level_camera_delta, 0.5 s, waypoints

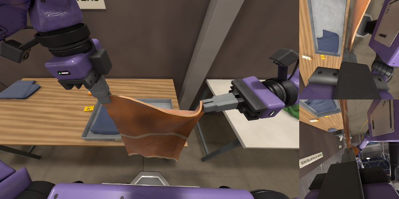R 156 215 166, -93 37 3, -3 0 -100, 3. L -116 192 175, 9 100 0, -3 0 -100, 3. Base. Camera 735, 0 75 66, 100 0 0

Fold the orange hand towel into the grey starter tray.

R500509497500500499497 L500509497500500500497 B500500500
